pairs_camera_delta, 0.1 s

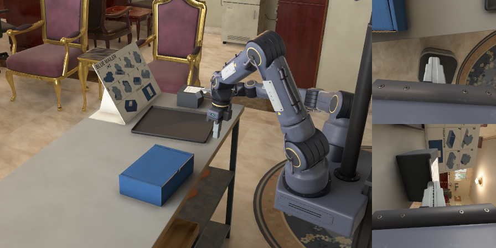R 104 -166 2319, -95 1 32, -14 -91 -39, 0. L 115 40 1767, -8 88 47, 51 -36 78, 0. Base. Camera 945, 2 -90 -44

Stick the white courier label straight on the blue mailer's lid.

R: position x=+0 y=-2 z=-1 rotation rx=-0.1 ry=+0.0 rz=+0.0 grip=-1 | L: position x=+0 y=+0 z=+0 grip=+14 | base forward=+0 left=+0 turn_left=+0.0
